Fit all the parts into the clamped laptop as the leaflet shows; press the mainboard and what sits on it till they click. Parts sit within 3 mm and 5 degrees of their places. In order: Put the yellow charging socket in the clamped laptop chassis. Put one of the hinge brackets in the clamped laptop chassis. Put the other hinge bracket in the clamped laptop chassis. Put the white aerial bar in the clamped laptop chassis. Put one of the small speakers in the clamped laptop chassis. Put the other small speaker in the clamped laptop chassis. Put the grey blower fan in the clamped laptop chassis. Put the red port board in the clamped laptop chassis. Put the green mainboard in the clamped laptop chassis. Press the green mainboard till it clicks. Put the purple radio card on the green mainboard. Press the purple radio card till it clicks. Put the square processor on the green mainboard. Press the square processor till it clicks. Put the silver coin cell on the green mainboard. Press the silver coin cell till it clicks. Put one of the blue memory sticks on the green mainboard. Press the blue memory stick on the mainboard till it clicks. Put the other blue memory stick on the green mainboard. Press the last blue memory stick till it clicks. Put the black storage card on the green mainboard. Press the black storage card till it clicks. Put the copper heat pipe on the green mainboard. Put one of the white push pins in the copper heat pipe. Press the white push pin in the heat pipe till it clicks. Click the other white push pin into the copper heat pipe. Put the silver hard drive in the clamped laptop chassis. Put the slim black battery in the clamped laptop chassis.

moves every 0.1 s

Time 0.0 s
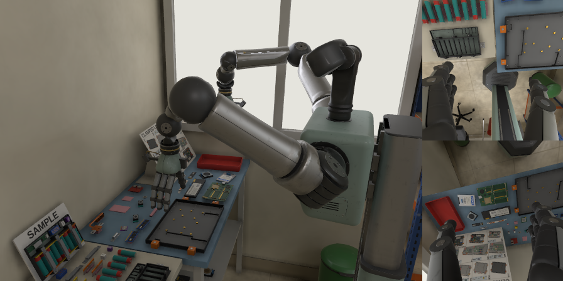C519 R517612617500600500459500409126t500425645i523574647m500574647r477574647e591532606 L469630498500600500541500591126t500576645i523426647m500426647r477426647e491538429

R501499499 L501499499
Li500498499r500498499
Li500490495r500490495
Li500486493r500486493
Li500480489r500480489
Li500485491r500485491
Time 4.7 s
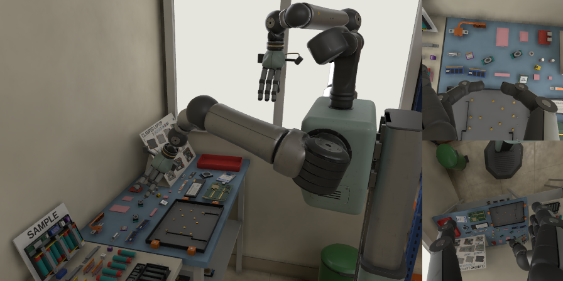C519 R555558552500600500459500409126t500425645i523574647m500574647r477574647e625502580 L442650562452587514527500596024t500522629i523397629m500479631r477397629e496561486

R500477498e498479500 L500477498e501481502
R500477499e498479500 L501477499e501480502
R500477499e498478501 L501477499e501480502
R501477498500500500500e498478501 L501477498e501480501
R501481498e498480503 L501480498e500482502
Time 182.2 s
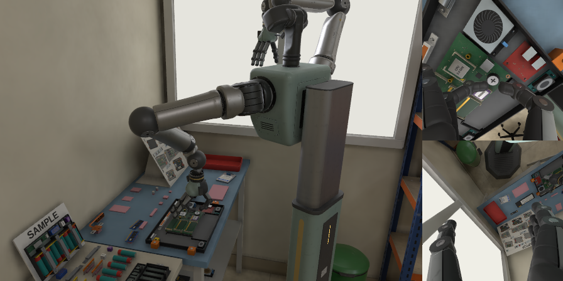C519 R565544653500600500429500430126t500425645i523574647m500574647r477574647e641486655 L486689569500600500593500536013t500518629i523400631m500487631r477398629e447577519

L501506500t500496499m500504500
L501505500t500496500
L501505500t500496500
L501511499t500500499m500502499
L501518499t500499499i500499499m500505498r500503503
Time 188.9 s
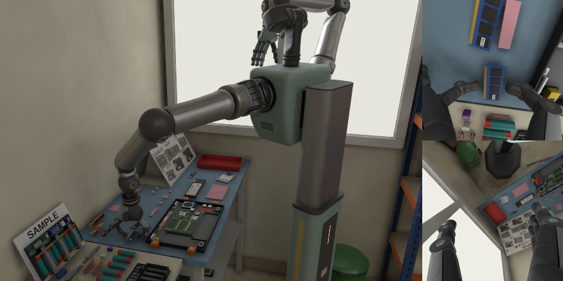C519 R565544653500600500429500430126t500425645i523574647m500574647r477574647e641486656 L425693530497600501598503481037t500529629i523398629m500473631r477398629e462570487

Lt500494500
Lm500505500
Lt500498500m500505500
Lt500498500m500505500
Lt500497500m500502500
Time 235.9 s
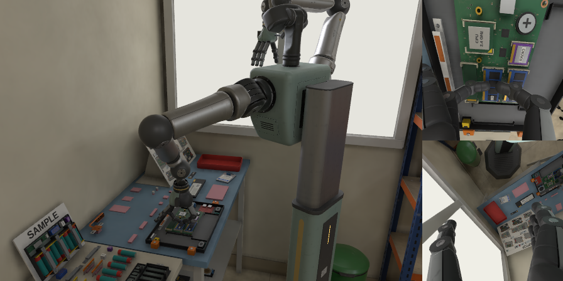C519 R565544653500600500429500430126t500425645i523574647m500574647r477574647e641486656 L471691550500600500596500472007t500513629i523399631m500489631r477400631e461576490

L501517500
L501517500t500500501i500498498r500498498
Lt500501502m500501502
Lt500499502i500502502m500504501r500501501
L500513499t500498502i500506505m500506501r500506505
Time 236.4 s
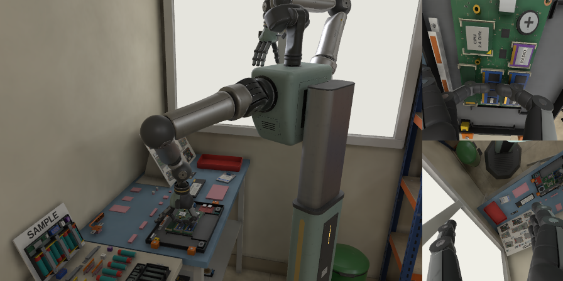C519 R566545653499600500429499430126t500425645i523574647m500574647r477574647e641486656 L471693550498600500596502472007t500514624i523398630m500489626r477398630e461576490

L500511499i500505504m500505501r500504504
L500501499t500501503i500503503m500501502r500502502
L501491500t500507504i500501501m500492504r500499499
L501482503500504499500t500511503i500498498m500486503
L501478509500509500500t500510502r500498498
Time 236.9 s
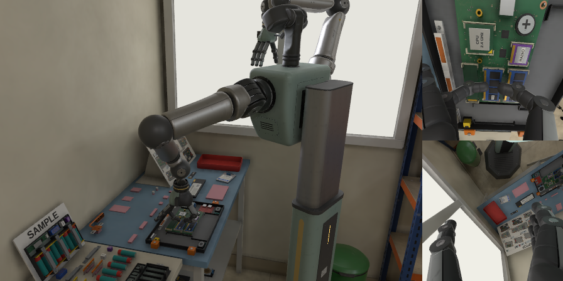C519 R565545653500600500429500430126t500425645i523574647m500574647r477574647e641486656 L471689550500600500595500470017t500519628i523399631m500484629r477400631e461575489

L504484522500518500500r500497497e490504516
L505492536500527499500i500497497
L503497547500535499500
L503500553500539500500
L504500554500540500500
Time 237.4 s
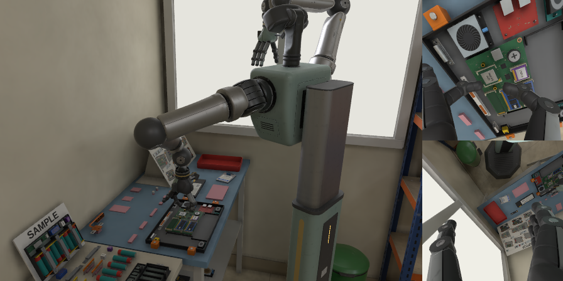C519 R565544653500600500429500430126t500425645i523574647m500574647r477574647e641486655 L472685570501600501567500426030t500525629i523400632m500477630r477400631e453583506

L505499554500540500500
L506499554500540500500e489511559
L505499553500540500500e490500561
L505499554501541499500e494496560
L504500554501541499500e497492559
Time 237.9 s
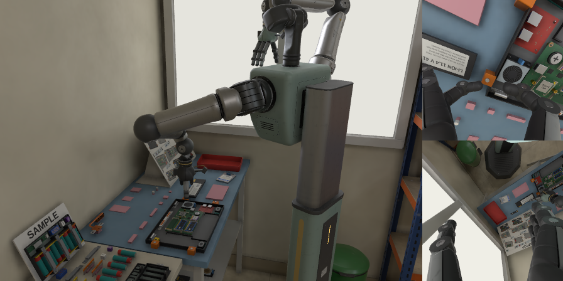C519 R566544653500600500429500430126t500425645i523574647m500574647r477574647e641486655 L474685600502600500498500400030t500525629i523400632m500477630r477400631e447587537

L504500553501540500500e502493558
L504499553501540500500
L505499552501540499500
L504500553501540499500
L504500553501540500500
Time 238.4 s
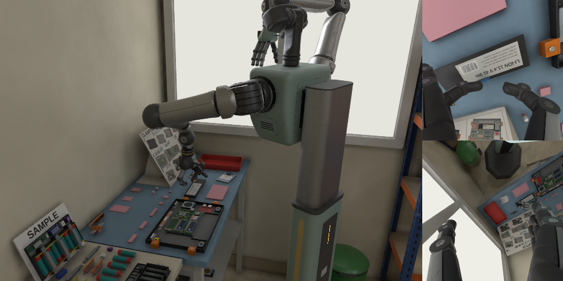C519 R566544653500600500429500430126t500425645i523574647m500574647r477574647e642486655 L475685629503600499430502429030t500525629i523400632m500477630r477400631e451585566

L504500552501540500500
L504499553502540499500e524491551
L504499551502539499500e527489548
L504499549502537500500
L503500543502533500500
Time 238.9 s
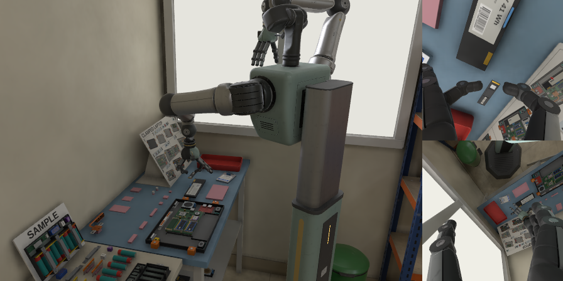C519 R566544653500600500429499430126t500425645i523574647m500574647r477574647e642486655 L476685657503600499400503493030t500525629i523400632m500477630r477400631e464580593

L503505534501529500500
L502510524501523500500
L501513513501515500500
L500513503501508500500
L500508498
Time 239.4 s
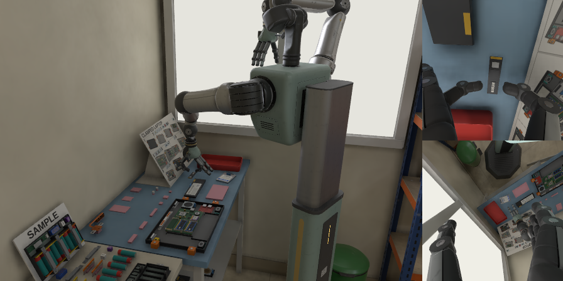C519 R566545653500600500429499430126t500425645i523574647m500574647r477574647e642486655 L477690669503600499405504530030t500525629i523400632m500477630r477400631e476582605

L500502498501501500500
hold
hold
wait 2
L500499498
L500499497
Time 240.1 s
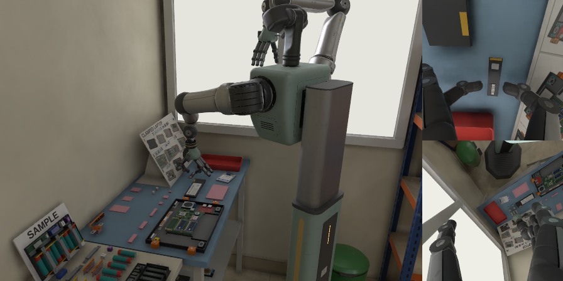C519 R566545653500600500429499430126t500425645i523574647m500574647r477574647e642486655 L477691669503600500405503531030t500525629i523400632m500477630r477400631e476583604

hold
hold
hold
L499504498
L499508498
L500508499
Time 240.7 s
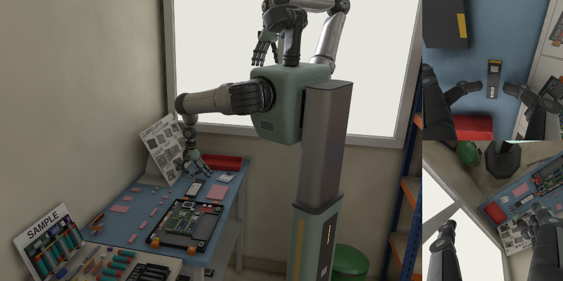C519 R566545653500600500429499430126t500425645i523574647m500574647r477574647e642486655 L477693669503600500405503530030t500525629i523400632m500477630r477400631e476584604

L500505499
L500502498
hold
hold
L500500499t500495500i500497497m500503500r500498498
Lt500493500m500505500
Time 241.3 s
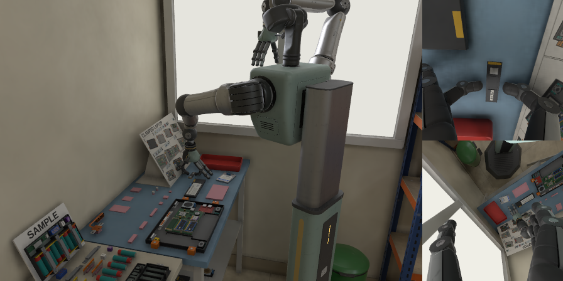C519 R566544653500600500429499430126t500425645i523574647m500574647r477574647e642486655 L476694669503600500405503531029t500524628i523400632m500477630r477400632e477585605

hold
L501500498i500497497m500505500r500497497
Lm500505500
Lm500505500
Lt500498500m500505500
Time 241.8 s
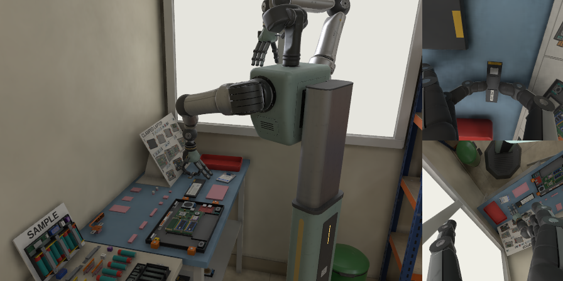C519 R566544653500600500429499430126t500425645i523574647m500574647r477574647e642486655 L477694669503600500405503531016t500518628i523401632m500485631r477401632e477585605

Lt500501500m500501500
Lt500499499i500498498m500504498r500498498
Lt500497498i500501501m500506496r500501501
Li500504504m500507496r500504504
Lt500496499i500506504r500506504
Li500506505m500508497r500506505
Li500507505r500507505
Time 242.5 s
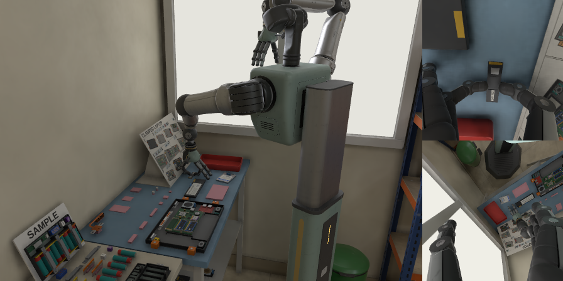C519 R566544653500600500429499430126t500425645i523574647m500574647r477574647e642486655 L477694669504600499405504531015t500519629i523406636m500485631r477406636e477585605

hold
Lt500495498i500507504m500507496r500507504
hold
Li500507504r500507504
L498499499
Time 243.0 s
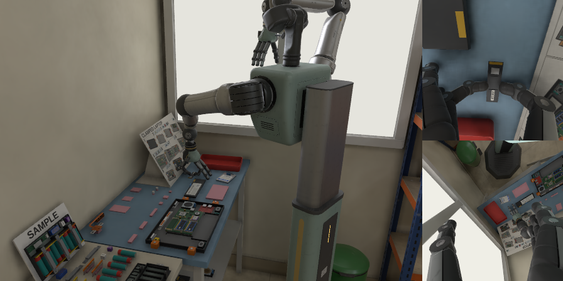C519 R566545653500600500429499430126t500425645i523574647m500574647r477574647e642486656 L477694669505600499405505531015t500519629i523409638m500486631r477409638e477585605

L498497499
L498494499i500507504r500507504
L499490499i500507504r500507504
L500485499i500507504r500507504
L500481499500500501500i500507504r500507503
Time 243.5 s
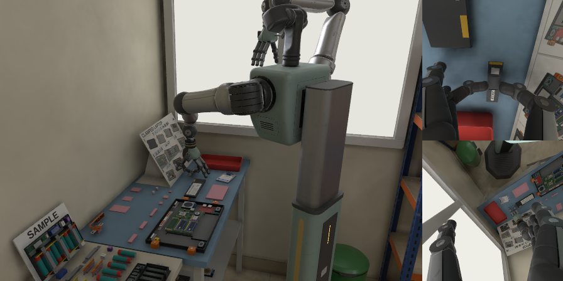C519 R566545653500600500429499430126t500425645i523574647m500574647r477574647e642486655 L477689669503600500405503531015t500519629i523418643m500486631r477418643e475582604

L500483499
L501491499
hold
hold
Li500497498r500496498
Li500495497r500495497
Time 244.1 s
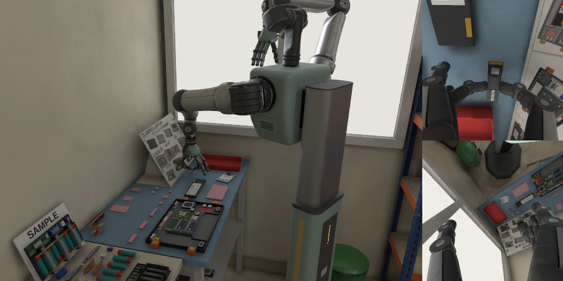C519 R566545653500600500429499430126t500425645i523574647m500574647r477574647e642486655 L477686669503600499405503530015t500519629i523421645m500486631r477420644e474580604

Li500495497r500495497
Li500495497r500495497
Li500495497r500495497
Li500495497r500495497
Li500495497r500495497
